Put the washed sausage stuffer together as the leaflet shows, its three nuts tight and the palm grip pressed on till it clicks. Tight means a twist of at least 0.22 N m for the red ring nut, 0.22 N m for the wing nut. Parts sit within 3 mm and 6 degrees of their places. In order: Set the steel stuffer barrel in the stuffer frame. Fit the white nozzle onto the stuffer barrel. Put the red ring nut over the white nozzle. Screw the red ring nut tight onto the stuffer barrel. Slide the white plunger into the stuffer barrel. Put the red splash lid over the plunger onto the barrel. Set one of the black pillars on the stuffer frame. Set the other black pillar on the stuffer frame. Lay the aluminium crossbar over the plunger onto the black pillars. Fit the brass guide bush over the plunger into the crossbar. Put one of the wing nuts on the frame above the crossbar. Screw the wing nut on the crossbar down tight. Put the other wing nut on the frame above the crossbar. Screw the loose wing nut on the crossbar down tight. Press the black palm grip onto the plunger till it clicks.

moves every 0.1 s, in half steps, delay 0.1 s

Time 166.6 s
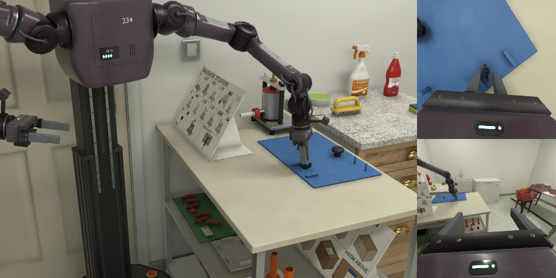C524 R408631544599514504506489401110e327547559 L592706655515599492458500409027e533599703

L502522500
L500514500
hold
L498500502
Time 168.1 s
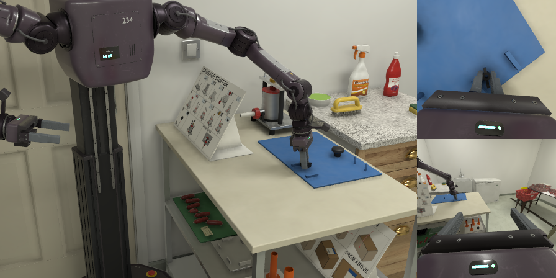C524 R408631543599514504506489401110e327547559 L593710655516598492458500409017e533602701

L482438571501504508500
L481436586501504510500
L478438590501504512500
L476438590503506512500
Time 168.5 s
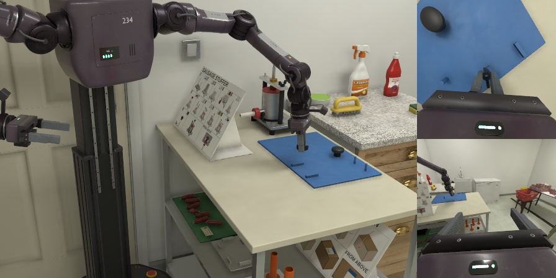C524 R407631544599514504506488401110e327547559 L590695671510599493456498410017e532582712

L474438590503506512500
L472440590501504512500e482424516
L468442591501506512500
L464446593503506512500
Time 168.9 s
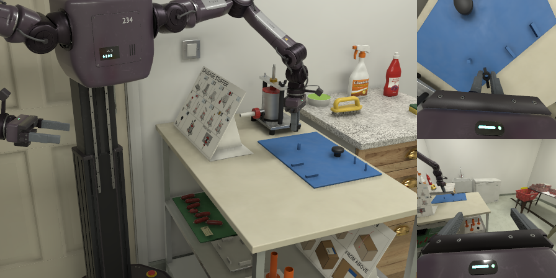C524 R408631543599514504506489401110e327547559 L585682691501600495452496412017e528563716

L460450594503506514500
L456452592501508514500
L454454592501510512500
L450458591501510510500
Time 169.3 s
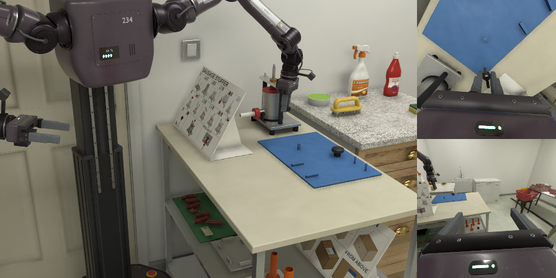C524 R408631544599514504506489401110e327547559 L578672709491600496449492415017e524553717

L448462591499508508500
L450464593499508506500
L454466596498510504500
L459466598496510500500
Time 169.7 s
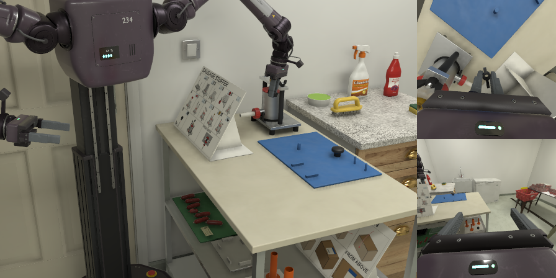C524 R407631544599514504506489401110e327547559 L566663732485599497443488419017e517543718

L467468599496510496500
L477468600497508492500
L487470603495508489500
L499474604496508485500
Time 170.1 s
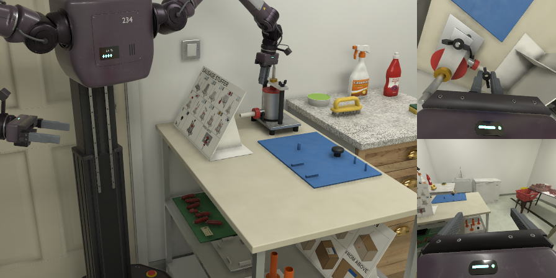C524 R407631544599514504506489401110e327547559 L560656755488599494436488424017e512541721

L509480604496508481500
L521492603494508477500
L532500598495506475500
L530504578496504477500
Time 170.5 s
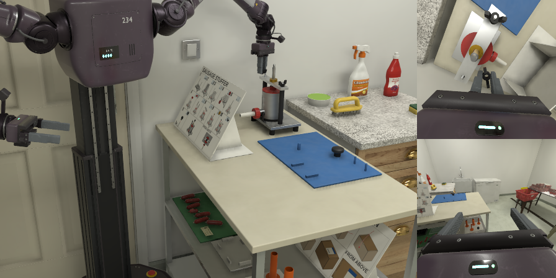C524 R407631544599514504506489401110e327547559 L563653775500600491431493428017e510548728

L523504553498504484500
L511502525499502492500
hold
hold
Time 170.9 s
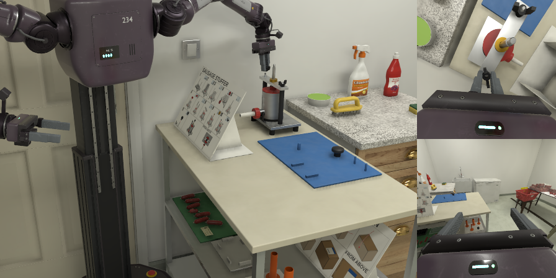C524 R408630544599514504506488401110e327547559 L569654788512599487429499430017e509560733

hold
hold
hold
L498504502
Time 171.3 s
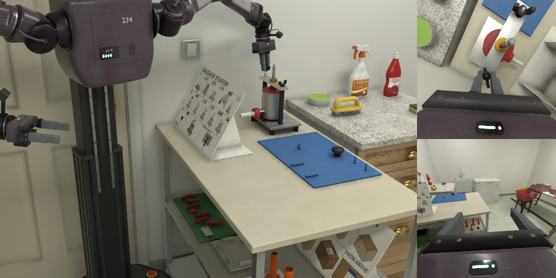C524 R407631544599514504506489401110e327547559 L569654787512599488429500430017e509560733

L498508502
L498512500
L498514500
L496514500
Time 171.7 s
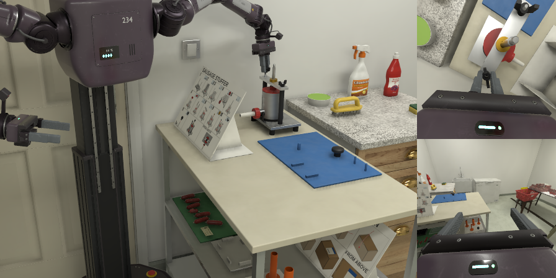C524 R408630544599514504506488401110e327547559 L569656787512599488429500430017e509562733

L496516500
L498512500
L498508500
hold
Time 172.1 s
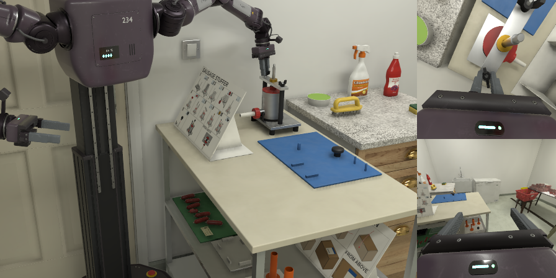C524 R408630544599514504506489401110e327547559 L568659788512599488429500430017e509564734

hold
hold
L498502500500500500533
hold
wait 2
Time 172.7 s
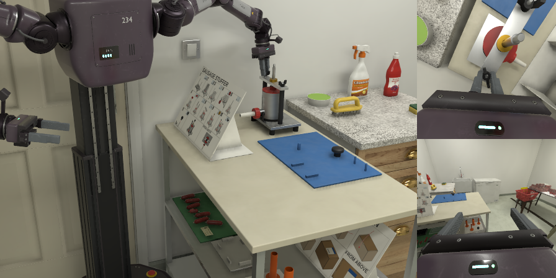C524 R407631544599514504506489401110e327547559 L568659787512599488429500430022e509564734

hold
hold
hold
hold
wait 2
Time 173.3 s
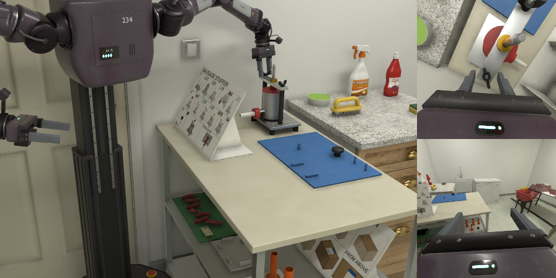C524 R408630544599514504506488401110e327547559 L568660788512599488429500430050e509564734

L496498500
hold
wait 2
L494474499511494509500
L488456497520492520500
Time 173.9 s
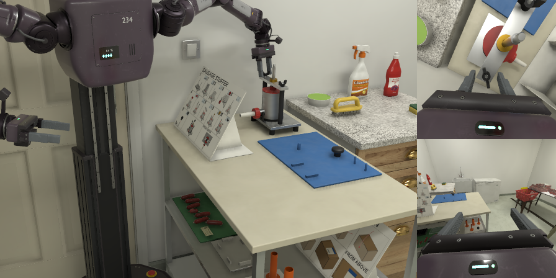C524 R408630544599514504506488401110e327547559 L568660787512599488429500430050e509564734

L470464477516494518500
L456482455509496509500e486432482
L458490457504498504500
L467496470
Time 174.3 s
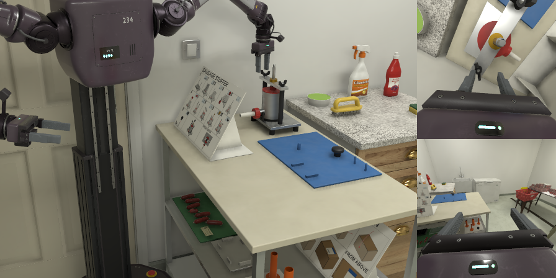C524 R408631544599515504506489401110e327547559 L563653783501600500432501426050e510549728

L481500488
L494500497
hold
hold
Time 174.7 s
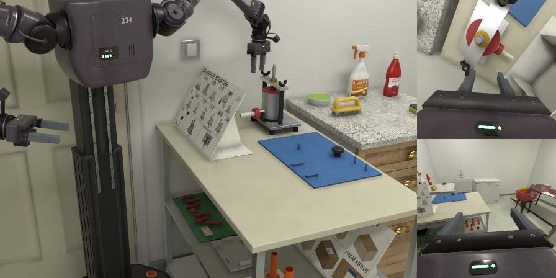C524 R407631544599514504506488401110e327547559 L559653779500600500432500426050e508545727

hold
hold
L496514500
L496528504
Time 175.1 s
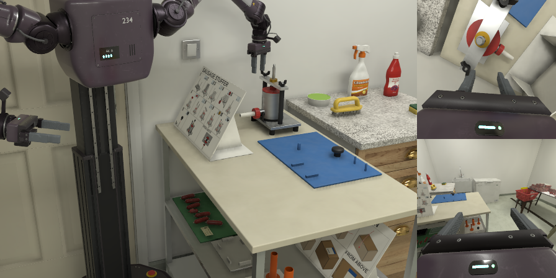C524 R408631544599514504506489401110e327547559 L559653779500600500432500426050e508545727

L490522521
L484506539
L496500542
L512498537
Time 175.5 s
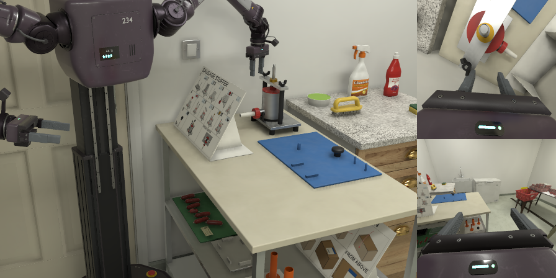C524 R408631544599514504506489401110e327547559 L557657784500600500432500426050e509551729

L530498523
L544498507
L544500487
L537500470
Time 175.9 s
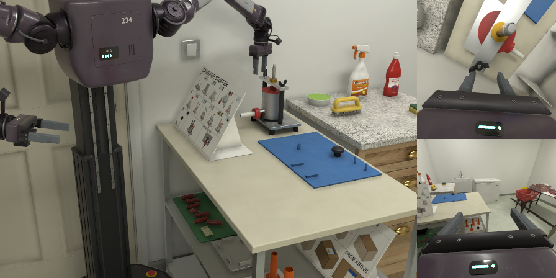C524 R407631544599514504506489401110e327547559 L563657788500600500432499426050e513557729

L523500456
L503500452
L482498462
L465498474
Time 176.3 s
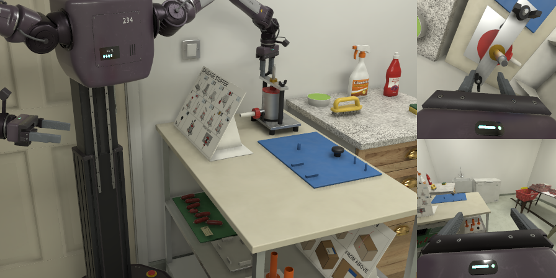C524 R408630544599515504506488401110e327547559 L568658780500600500432500426050e514554727

L452498493
L448498513
L456498532
L469498545
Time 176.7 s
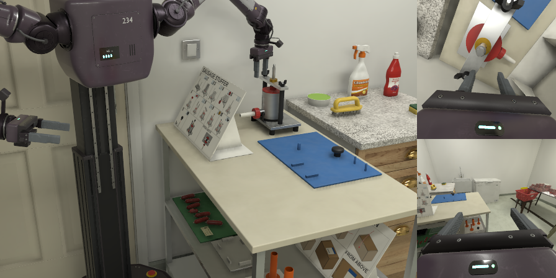C524 R407631543599514504506489401110e327547559 L561657778500600500432500427050e510548727

L491500547
L512500541
L530500525
L541498508
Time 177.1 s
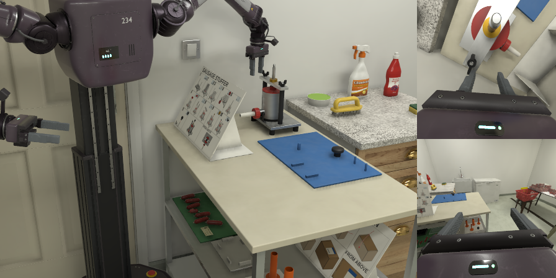C524 R407631544599514504506489401110e327547559 L559657787500600500432500426050e511555730

L543500489
L539500472
L525500458
L507500452
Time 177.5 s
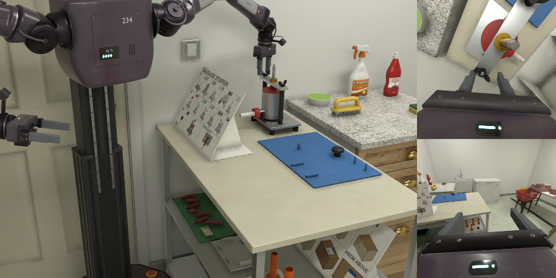C524 R408630544599514504506488401110e327547559 L567658785500600500433500426050e515557728

L484498460
L467496470
L453496489
L449498511e470484515
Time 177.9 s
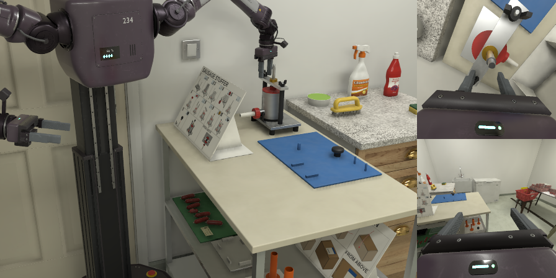C524 R408631544599514504506489401110e327547559 L565658776500600500432500427050e512548726

L457498530
L467500543
L487500549
L509500543
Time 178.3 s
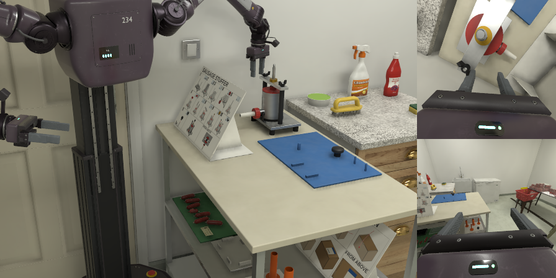C524 R407631544599514504506489401110e327547559 L557658783500600500432500426050e509551730

L527500527
L539498510
L543500491
L541500474
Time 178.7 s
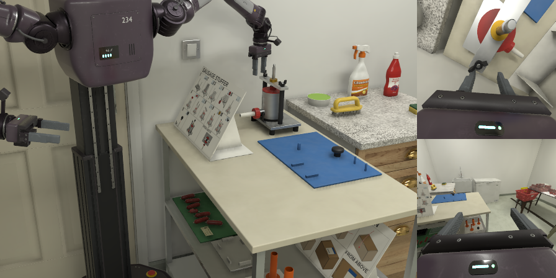C524 R407631544599514504506489401110e327547559 L562658788500600500432499426050e512556730

L529500459
L509500453
L486498460
L469496471
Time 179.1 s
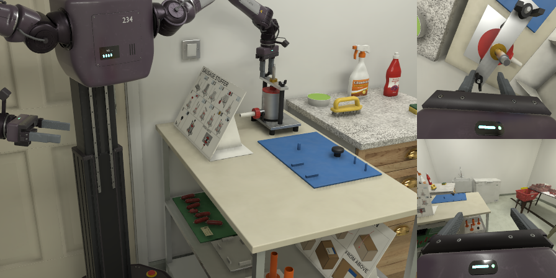C524 R408630544599515504506488401110e327547559 L569658781500600500432500426050e515555727

L455498487
L449498505
L455498525
L465498543
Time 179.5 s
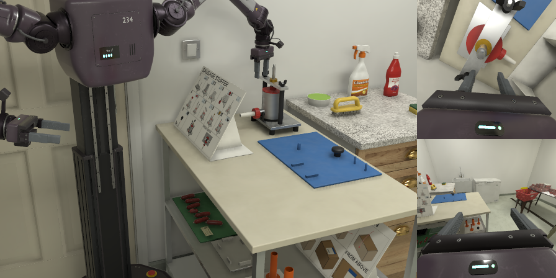C524 R408631544599514504506489401110e327547559 L561658777500600500432500427050e510548727

L485498549
L505500545
L525500531
L539500516
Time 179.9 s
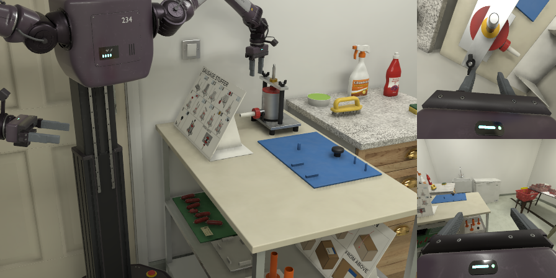C524 R407631544599514504506489401110e327547559 L559658787500600499432499426049e511555730

L543500494
L540500480
L525498493
L509496511
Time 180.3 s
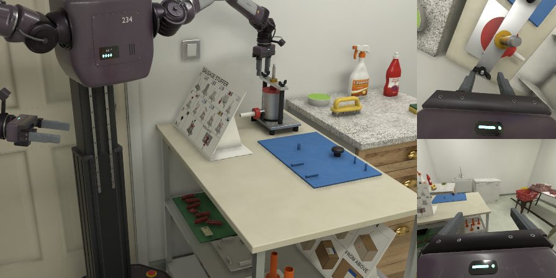C524 R408630544599514504506488401110e327547559 L567658786500600500432500426050e515559728

L499496514
hold
hold
hold
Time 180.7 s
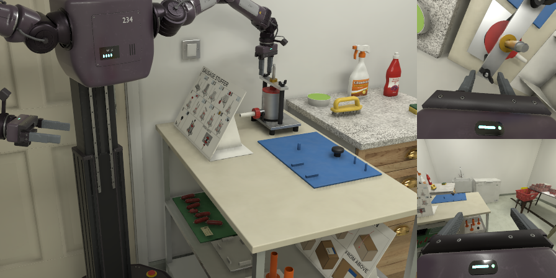C524 R408630544599514504506488401110e327547559 L568658788500600500432500426050e515560729

L498498500500500500474
L498498500
hold
hold
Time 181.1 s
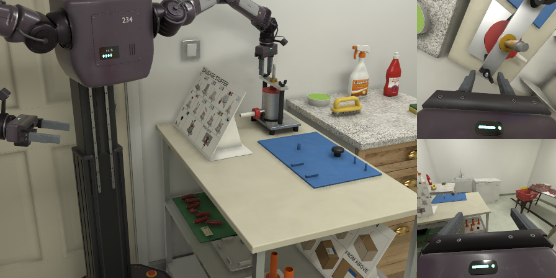C524 R408631544599514504506489401110e327547559 L568658788500600500432500426050e515561729

L496498500
hold
L498498500500508498500
L498498500500546498500
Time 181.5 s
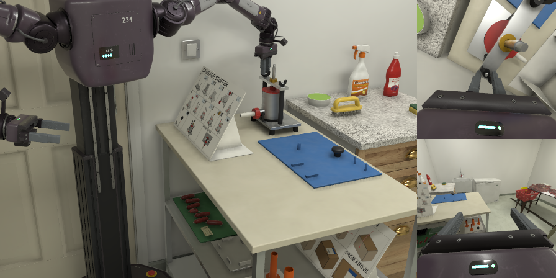C524 R408631544599514504506489401110e327547559 L568658788500600500431500428024e515560729

L498498502500586500500
L498498502500604500500
L496498500500608500500
L496498500500608500500
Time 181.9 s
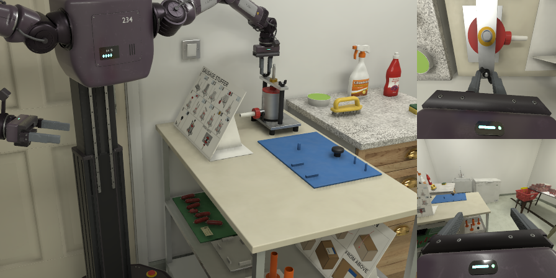C524 R408631544599514504506489401110e327547559 L568658788500600500401500483025e516560728

L496498500500600500500
L496498500500562500500
L496498500500522500500
hold
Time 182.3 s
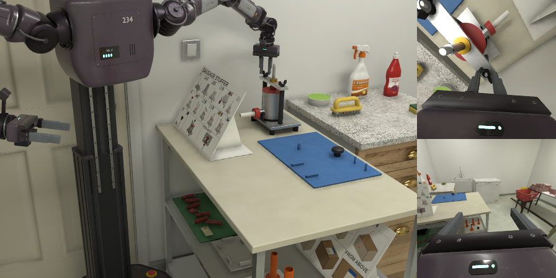C524 R408631544599514504506489401110e327547559 L568658788500600500408500539026e518562727

hold
L496498500500504500507
hold
hold
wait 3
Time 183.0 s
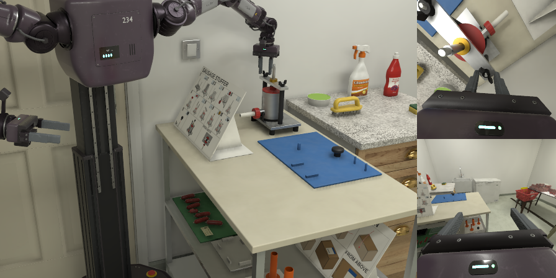C524 R408631544599514504506489401110e327547559 L568658788500600500408500540033e518562727

L498488500500500500500
L498470500
L517456496500492498500
L551452489499476492500
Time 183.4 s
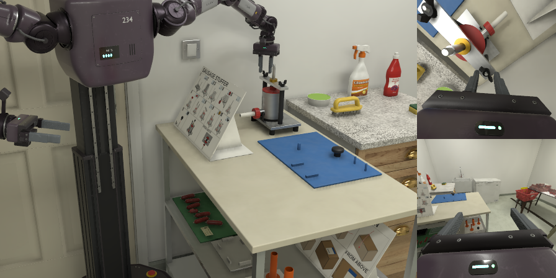C524 R408630544599514504506488401110e327547559 L568654788500600500408500540033e518559726

L579462476497462488500
L591482455496456483500
L589500435494452483529
L577514416494452483500
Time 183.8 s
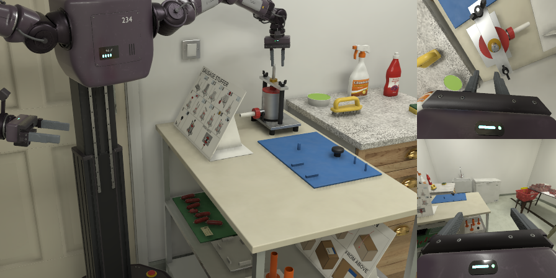C524 R407630544599514504506488401110e327547559 L584648782509600499402509516033e519560724

L565522402492452483500e511464475
L555526395490452483500
L550528393488454483500
L543534394488454483500
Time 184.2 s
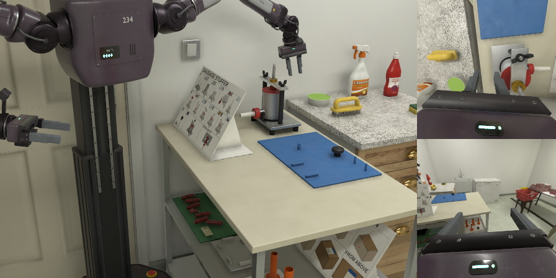C524 R408631544599514504506489401110e327547559 L600653761521598498405520478041e522554719

L541536396486454482500
L539540396484456484500
L535542393484456484500
L533542393482456484500
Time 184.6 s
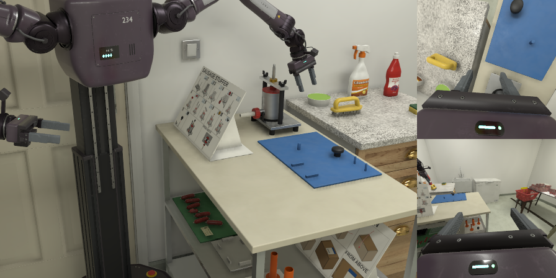C524 R408631544599514504506489401110e327547559 L609661737534594497422527444062e523553718

L529544395480456484500
L529546395478458484500
L527550396478458484500
L525554398476458483500
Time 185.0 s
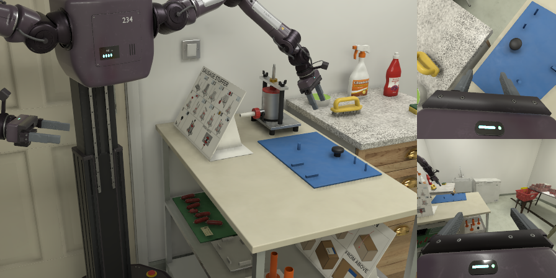C524 R408631544599514504506489401110e327547559 L617673710547588497453522415062e527565718

L522560402474460483500
L522568410473460485500
L518564423475464485500
L512552445481474488500
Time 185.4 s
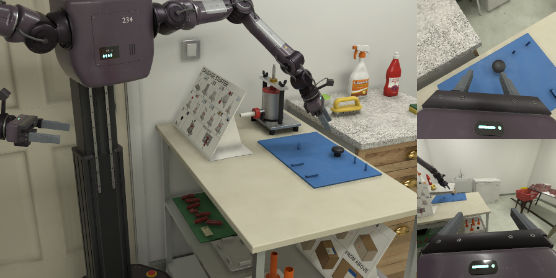C524 R408631544599514504506489401110e327547559 L623688689558582496484507402062e532581713

L503532470489484493500
L499510488
hold
L496498502
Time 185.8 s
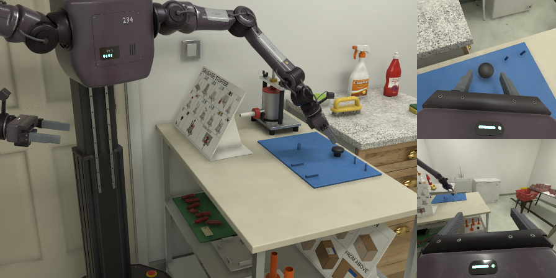C524 R408631544599514504506489401110e327547559 L624694683562579497494500400062e532586710

hold
hold
L504508500
L508520501
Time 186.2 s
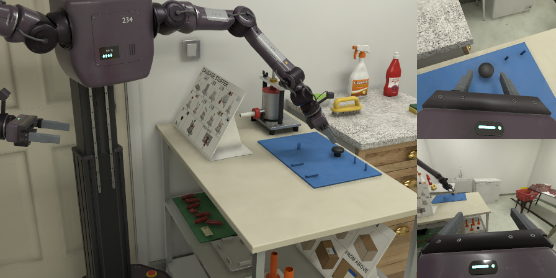C524 R408631544599514504506489401110e327547559 L624694683562579497494501400062e532586710

L514534499
L520544500
L518542500
L516532500
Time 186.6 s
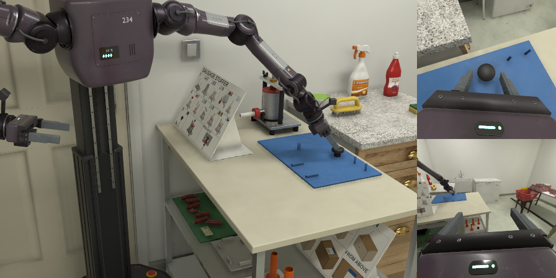C524 R407631544599514504506489401110e327547559 L628702683561579497494501400062e533595706

L510520499
L504512500
L500504502
hold
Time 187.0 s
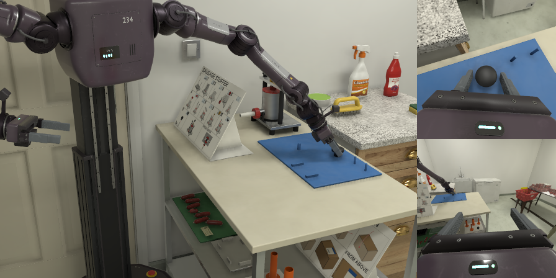C524 R408631544599514504506489401110e327547559 L631708683561579497494501400062e533602701

hold
L498498502498500500476
hold
hold
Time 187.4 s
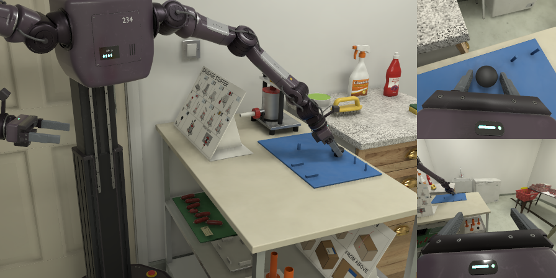C524 R408631544599514504506489401110e327547559 L631708683562579496494500400062e533602701

hold
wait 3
L496498500500500500492
hold
hold
